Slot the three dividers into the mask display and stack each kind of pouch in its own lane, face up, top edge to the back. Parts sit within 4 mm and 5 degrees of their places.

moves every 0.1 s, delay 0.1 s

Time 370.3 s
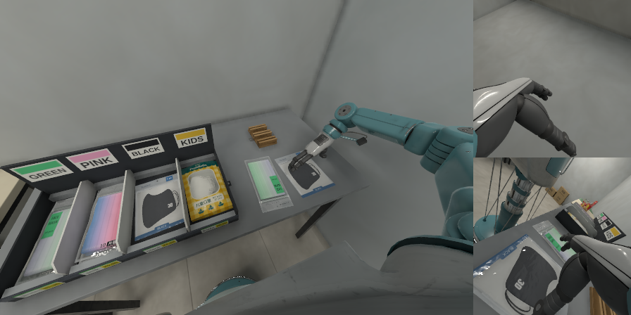C548 R573630356498600499409498459096t515464606i526642598m504628615e610561305 L418456241518475595596524489096t515512623i521394624m504394625e376513209 E480548

Ri500503497m500502500
Rm500502500
Rm500502500
Rm500503500
hold
Rm500498503
Rm500503499
Rm500505498
Rm500506497
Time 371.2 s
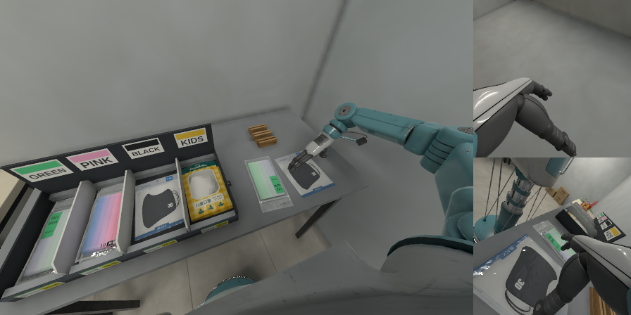C548 R573630356498600499409498459096t515464606i527644597m504634615e610561305 L418456241518475595596524489096t515512623i521394624m504394625e376513209 E480548

Rm500504498
Rm500504498
hold
Rm500503499
Rm500503499
Rm500503499
Rm500503498
Rm500504497
hold
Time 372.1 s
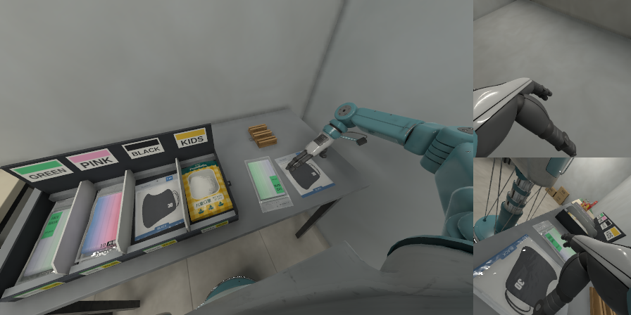C548 R573630356498600499409498459096t515464606i527644597m504644610e610561305 L418456241518475595596524489096t515512623i521394624m504394625e376513209 E480548

R500501500m500503498
R501508501m500502498
R502516502500502499500m500502498
R503523502500503499500m500502499
R503526503501503499500e493508504
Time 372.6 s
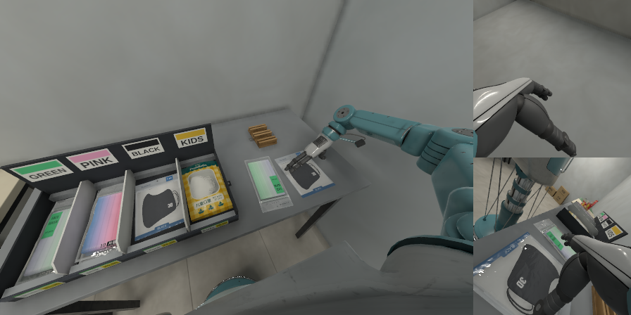C548 R573634356499600499408499460096t515464606i527644597m504648607e608563306 L418456241518475595596524489096t515512623i521394624m504394625e376513209 E480548

R501523502m500501500e493507504
R500517501
R500513500
R501508500
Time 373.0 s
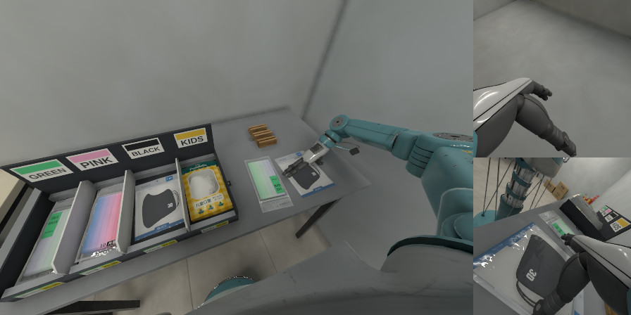C548 R574643357499600500407499462096t515464606i527644597m504650606e606566307 L418456241518475595596524489096t515512623i521394624m504394625e376513209 E480548

R500504500
hold
hold
hold
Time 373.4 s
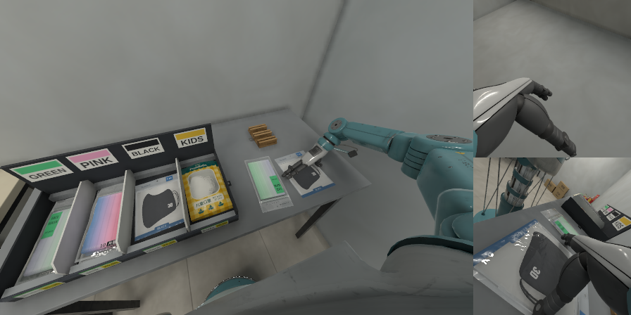C548 R574645357500600500407500462096t515464606i527644597m504650606e605567308 L418456241518475595596524489096t515512623i521394624m504394625e376513209 E480548

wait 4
Rt500502502i495487511m500481505
R500501500t499500500i495486510m500480503
Rm500485499
Rt500499499m500493497
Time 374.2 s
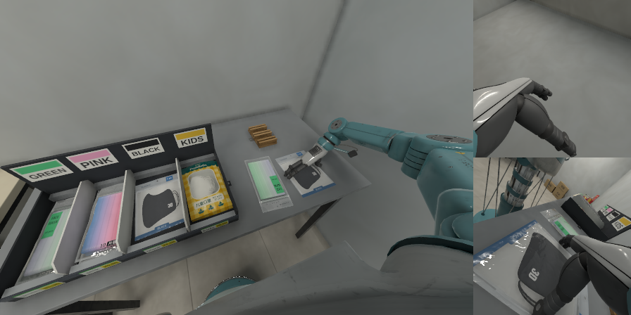C547 R574645357499600500407499462096t515464606i522630607m504632609e605567308 L418456241518475595596524489096t515512623i521394624m504394625e376513209 E480548

Rm500496498
hold
R500500500t500502502i500498502m500498502
R500498500t500508507i500493507m500494508
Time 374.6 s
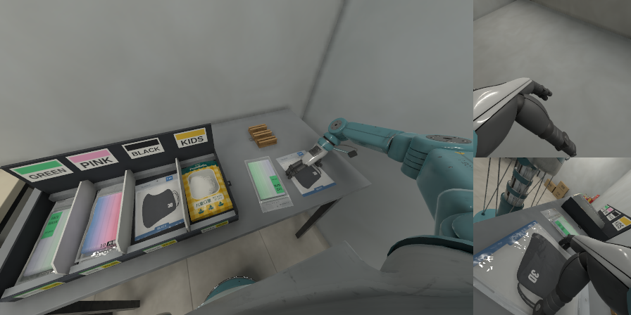C548 R574645357500600500407499462096t515463606i522630607m504629606e605567308 L418456241518475595596524489096t515512623i521394624m504394625e376513209 E480548

R500496500t500512510i500488510m500490511
R500496500t500511509i500487510
R501497500500500500500t500509506i500486509m500486509
R501497501t500508504i500493504m500486508
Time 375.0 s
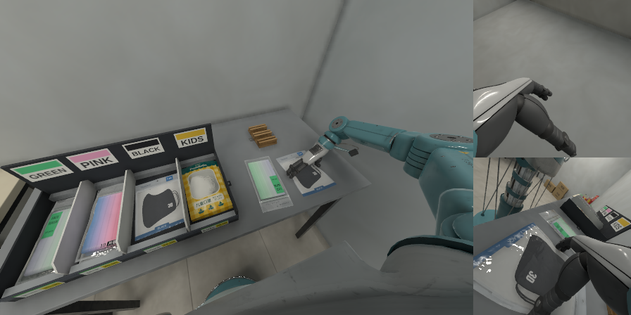C547 R574643357499600500407499462096t515472614i522619617m504623616e606566308 L418456241518475595596524489096t515512623i521394624m504394625e376513209 E480548

R501497501499500501500t500506503i500492504m500493504
R501498500t500505503m500493503
R500498500500500499500t500506504m500495503
R500498500501500498500t500504502i500497501m500496501
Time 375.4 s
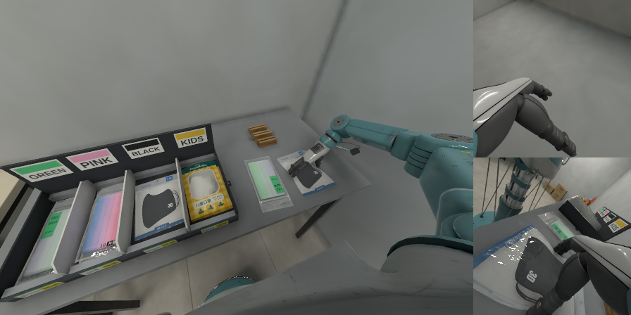C548 R574642357498600499407498462096t515480619i521611621m504613622e606566307 L418456241518475595596524489096t515512623i521394624m504394625e376513209 E480548

R500498500501500498500t500505501i499492503m500494502
Rt500512503i499486506m500490503
hold
Rt500507502i500491503
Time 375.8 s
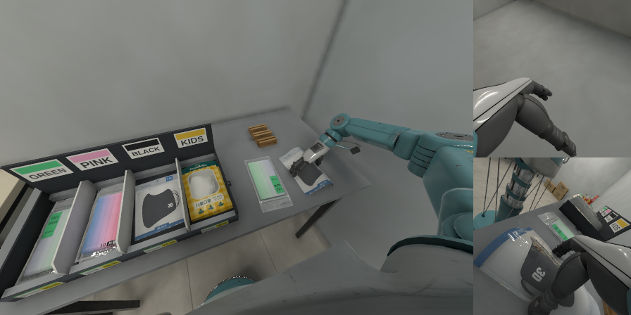C547 R574641357499600500407499462096t515488621i521605625m504605625e607565307 L418456241518475595596524489096t515512623i521394624m504394625e376513209 E480548

Ri500493502m500496501
Rt500498500i500497501
Rt501504501i500494501m500496500
R501502500501500498500t501509502i500491502m500495500
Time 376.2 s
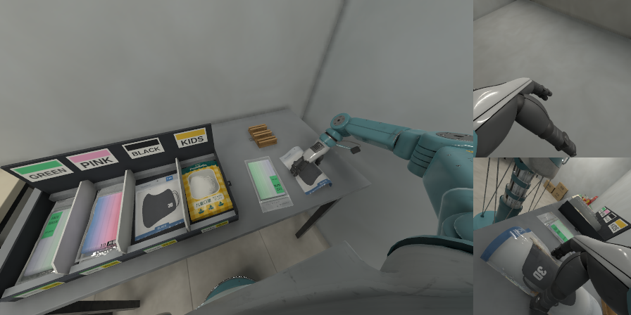C547 R574640357499600499407499462093t515492623i521600626m504600626e607565307 L418456241518475595596524489096t515512623i521394624m504394625e376513209 E480548

Rt500510502i500490502m500495500
R501502500t500516504i500483500m500489500
Ri500484499m500490499
R502502500
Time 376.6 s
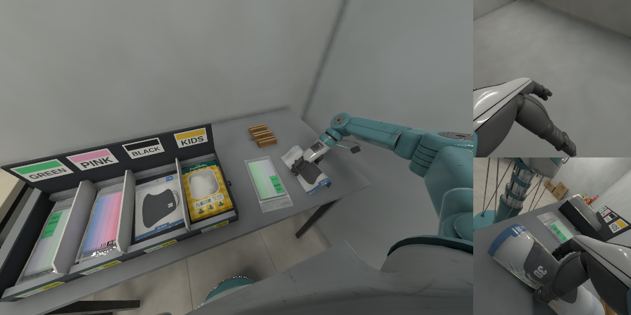C547 R574640357500600500407500462065t515507627i520585627m505589625e607564307 L418456241518475595596524489096t515512623i521394624m504394625e376513209 E480548

Rt500506500i500494499m500496500
Rt500507499i500495499m500495500
Rt501507498i500495499m500495500
R499500500t501507498i500495499m500495499
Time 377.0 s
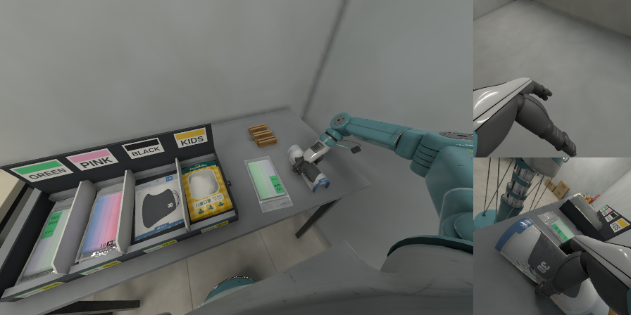C548 R574640357501600500407501462051t515514626i520577625m505583625e608564307 L418456241518475595596524489096t515512623i521394624m504394625e376513209 E480548

Rt501507498i500494499m500494499
Rt500514496i500486498m500486499
Ri500487498m500487499
Rt500511497i500489498m500489499
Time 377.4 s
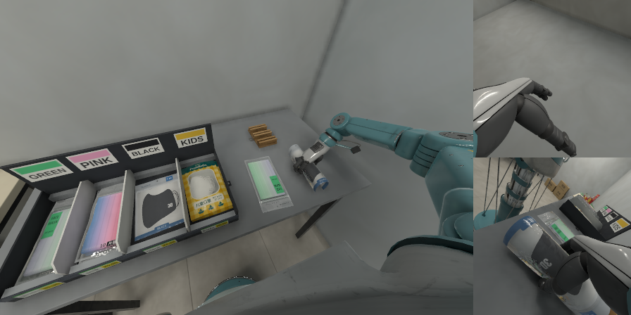C548 R574640357501600500407501462030t516525623i520567624m505573624e608564307 L418456241518475595596524489096t515512623i521394624m504394625e376513209 E480548

R500500500500500499500t500507499i500492499m500492500
Rt500506499i500494499m500494500
Rt500505499i500494500m500494500
Rt500506499i500495500m500494500
